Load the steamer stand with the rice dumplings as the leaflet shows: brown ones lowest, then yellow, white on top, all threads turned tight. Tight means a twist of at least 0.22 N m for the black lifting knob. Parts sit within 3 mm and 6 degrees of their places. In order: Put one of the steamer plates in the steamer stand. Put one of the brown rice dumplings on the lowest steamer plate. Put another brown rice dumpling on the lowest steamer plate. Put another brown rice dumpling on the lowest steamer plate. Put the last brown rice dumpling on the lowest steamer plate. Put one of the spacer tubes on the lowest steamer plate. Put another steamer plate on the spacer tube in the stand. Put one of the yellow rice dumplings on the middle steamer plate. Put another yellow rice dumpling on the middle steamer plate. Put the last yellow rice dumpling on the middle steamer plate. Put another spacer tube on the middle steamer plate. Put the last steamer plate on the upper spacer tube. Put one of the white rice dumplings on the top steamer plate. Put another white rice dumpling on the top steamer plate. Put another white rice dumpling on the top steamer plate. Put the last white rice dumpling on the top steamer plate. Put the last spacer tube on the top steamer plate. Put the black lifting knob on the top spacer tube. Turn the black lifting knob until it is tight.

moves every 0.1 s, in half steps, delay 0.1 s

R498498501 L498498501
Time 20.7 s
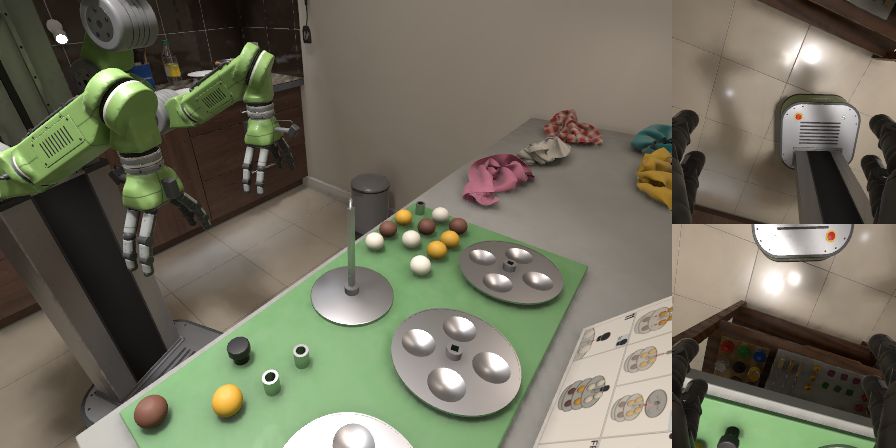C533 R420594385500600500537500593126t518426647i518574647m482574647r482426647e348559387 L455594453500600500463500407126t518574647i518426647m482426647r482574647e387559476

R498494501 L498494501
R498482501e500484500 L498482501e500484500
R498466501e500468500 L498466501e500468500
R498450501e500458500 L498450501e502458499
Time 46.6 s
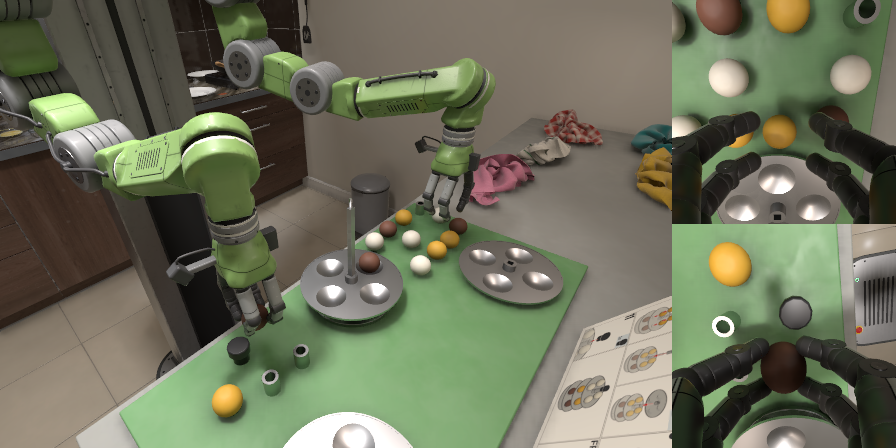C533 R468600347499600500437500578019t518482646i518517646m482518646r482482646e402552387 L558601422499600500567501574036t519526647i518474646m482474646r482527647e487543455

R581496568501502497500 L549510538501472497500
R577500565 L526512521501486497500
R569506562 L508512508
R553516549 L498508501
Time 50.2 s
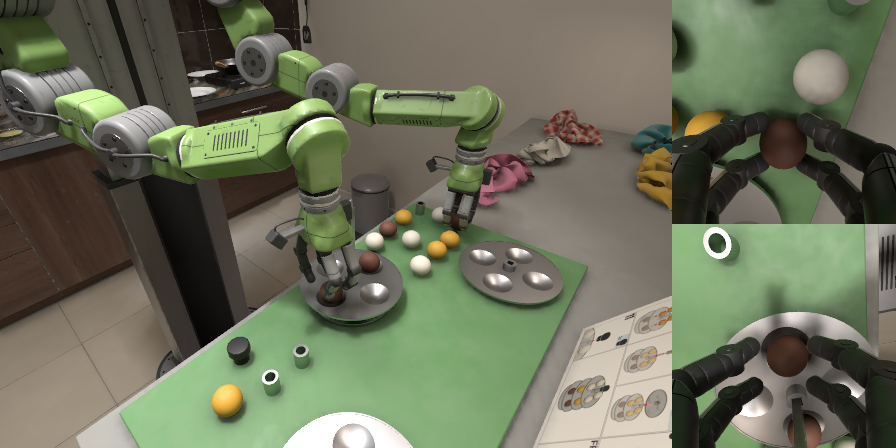C533 R492601365504600503440500580035t518475647i518526646m482525647r482475647e417548389 L567613429500600500553500585019t519517646i518482646m482481646r482517646e495544457

R457494423533510456500 L451454486
R455504419534510451500 L426466479
R458508420530510453500 L406476472r500496499
R466510434521508463500m500501500 L394486471
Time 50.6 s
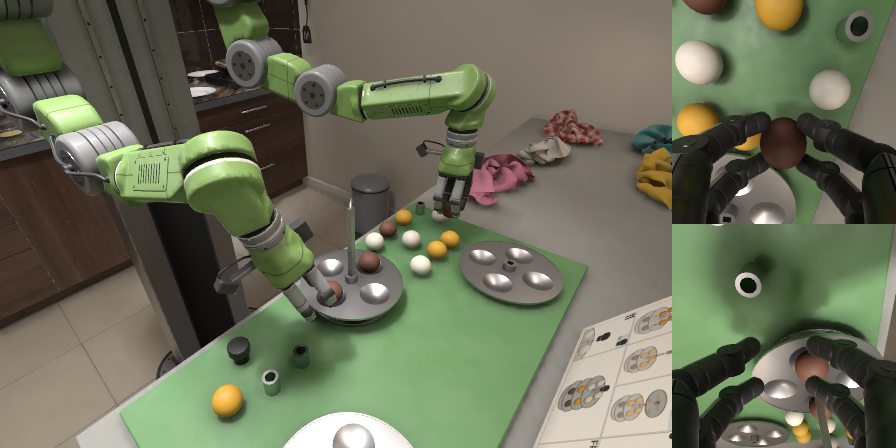C533 R485599351534591523444500583034t518475647i518525647m482525647r482475647e403553383 L558603426501600500553500585019t519517646i518482646m482482646r482517646e487545457

R475514450515506474500 L394492469
R485516474 L394494464
R494516492503502497500 L396496459m500504499
L396496455
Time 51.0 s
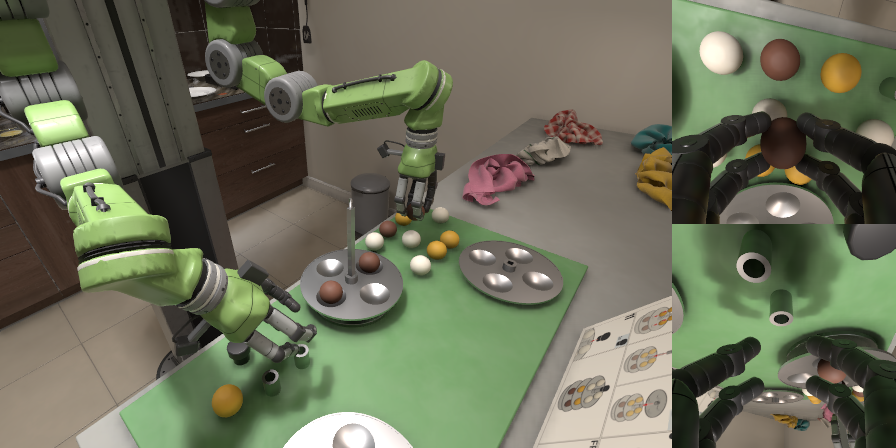C533 R480602340552579532448500585034t518475647i518525647m482526647r482475647e398556379 L536601419501600500553499585019t519517646i518482646m482482646r482517646e470548460

R498504501e502498499 L398496450e454506504
L402496443
L405496438
R499498503 L407496435
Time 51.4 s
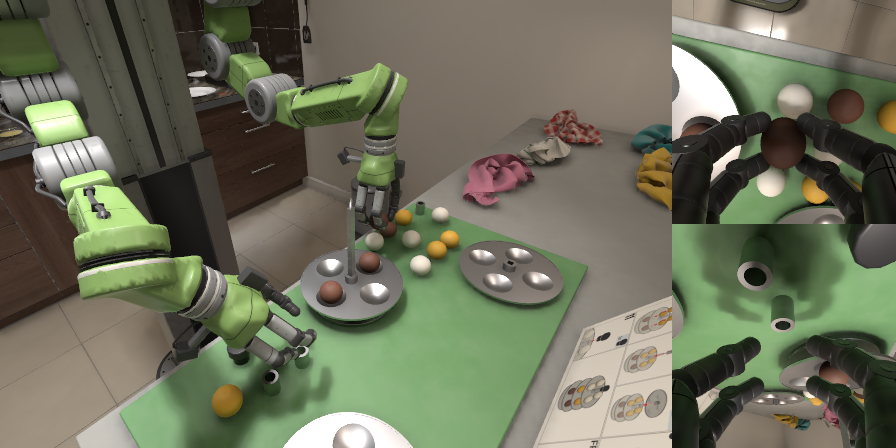C533 R480603340553579532448500586034t518475647i518525647m482526647r482475647e398556379 L516600409501600500553499585018t519517646i518482646m482482646r482517646e459549461

L411498433
L421504436
L434510441
L456520453
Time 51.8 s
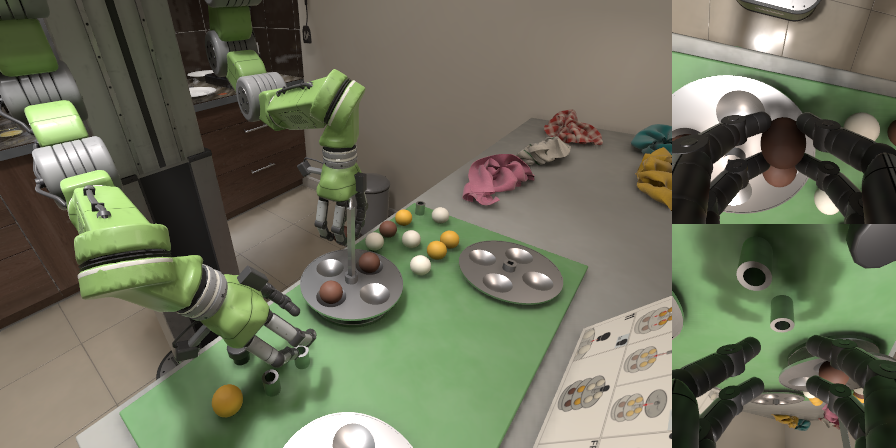C533 R480603340552579532449500586034t518475647i518525647m482526647r482475647e398556379 L498600395501600501553499585018t519517646i518482646m482482646r482517646e455548459

L478526468
L493526483
L501520493
L504510498
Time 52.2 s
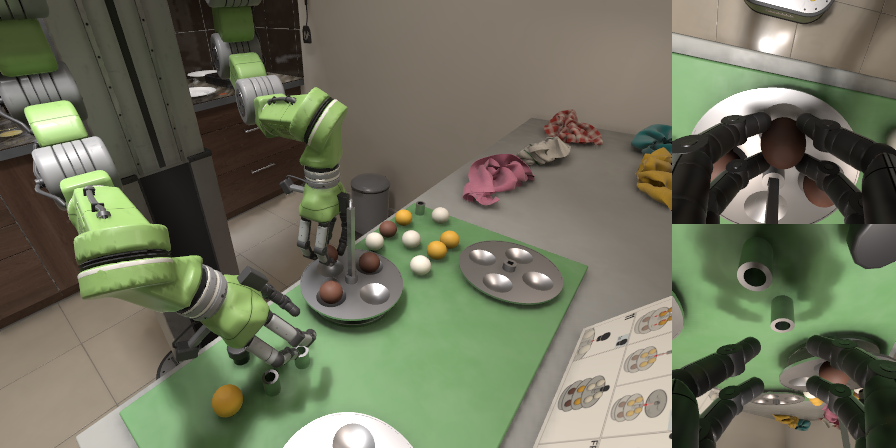C533 R480603340552579532449500586034t518475647i518525647m482526647r482475647e398556379 L492604387500600501553499585018t519517646i518482646m482482646r482517646e455549455

hold
hold
hold
hold
hold
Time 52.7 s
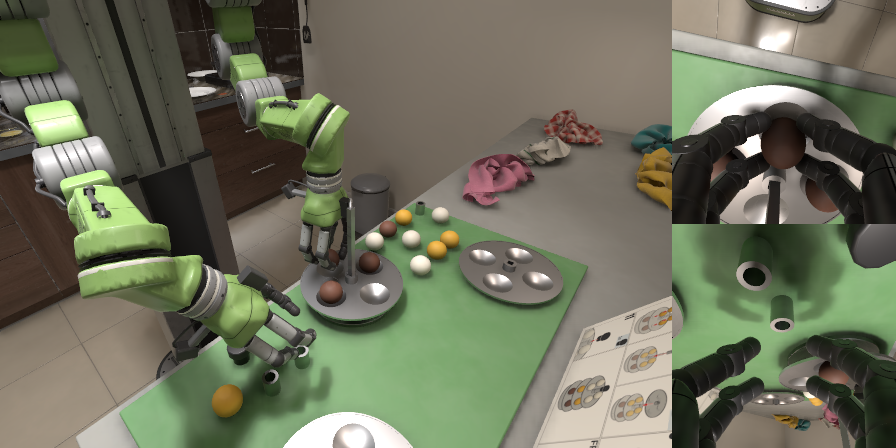C533 R480603340552579532449500586034t518475647i518525647m482526647r482475647e398556379 L492606387500600500553500585018t519517646i518482646m482482646r482517646e455549455

R502498504 L501500502
hold
hold
hold
L500508504
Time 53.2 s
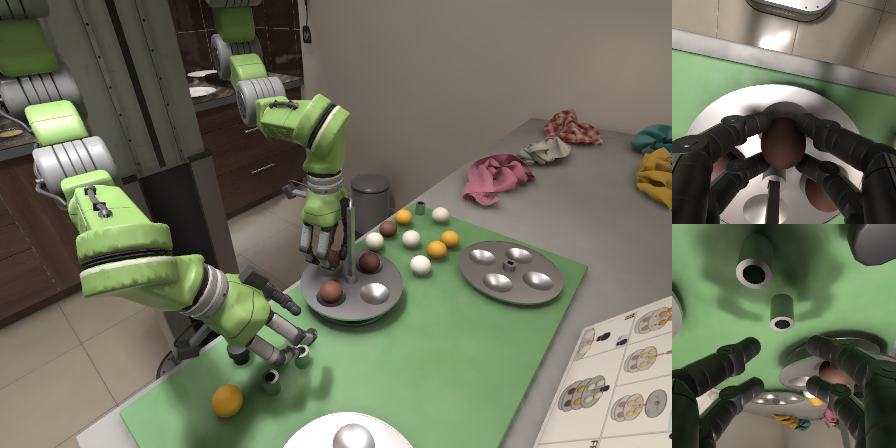C533 R481603340552579532449500586034t518475647i518525647m482526647r482475647e398556379 L493606387500600500553500585018t519517646i518482646m482482646r482517646e456549455

L500516506
L500518504
L499512503t500498499i500503499m500503499r500498499
L498508501t500499500i500501500m500501500r500499500
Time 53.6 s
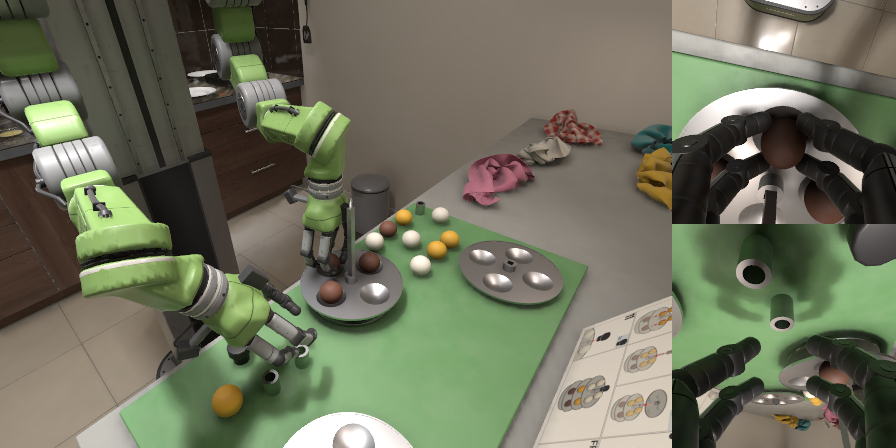C533 R481603340552579532449500586034t518475647i518525647m482526647r482475647e398556379 L493609388500600500553500585018t519517646i518482646m482482646r482517646e455550455

Lt500501500i500499500m500499500r500501500
Lt500502500i500498500m500498500r500501500
L499500503t500502500i500498500m500498500r500502500
Lt500503500i500497500m500497500r500503500
